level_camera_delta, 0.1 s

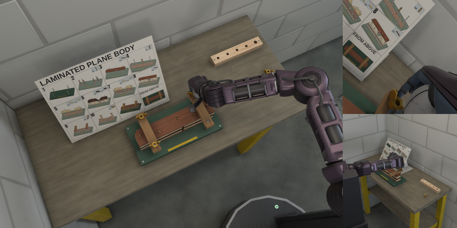R 95 1049 474, 0 100 1, -43 -1 90, 11, tips 12 24 104, 13 57 105, 6 38 53, -8 36 47, -18 35 43. Base. Camera 1177, 1 94 35, 100 -1 0

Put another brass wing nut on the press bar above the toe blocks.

R500500500500500500506t500495500i500503500m500499505r500499505l500499504 B500500500
